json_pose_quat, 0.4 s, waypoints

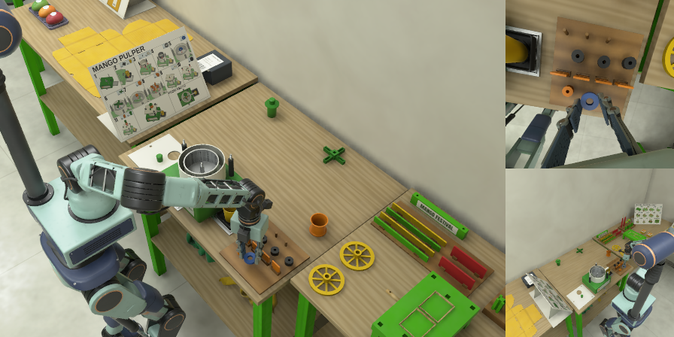R 337 -342 846, 0 0 -100, 44 -90 0, 38. Base. Camera -288 -1111 2264, 44 53 -72, 77 -64 0
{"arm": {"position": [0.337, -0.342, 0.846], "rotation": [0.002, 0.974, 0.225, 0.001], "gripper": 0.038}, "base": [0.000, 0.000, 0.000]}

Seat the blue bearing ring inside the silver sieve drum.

{"arm": {"position": [0.365, -0.214, 0.934], "rotation": [0.001, 0.974, 0.225, -0.001], "gripper": 0.028}}
